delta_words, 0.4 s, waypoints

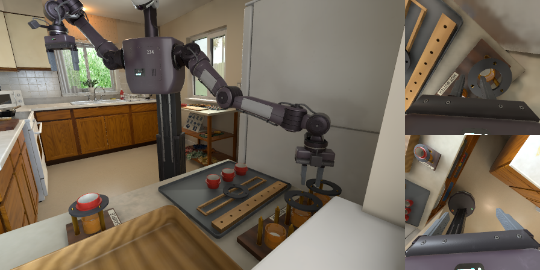R -578 -62 875, 0 100 0, -96 0 27, 110. L 376 343 627, 2 100 1, 95 -1 -32, 35. Base. Camera 452, 0 26 97, 100 1 0

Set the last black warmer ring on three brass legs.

R right 0 tipaway 0 L left 18 up 10 away 10 cw 8 B500500500
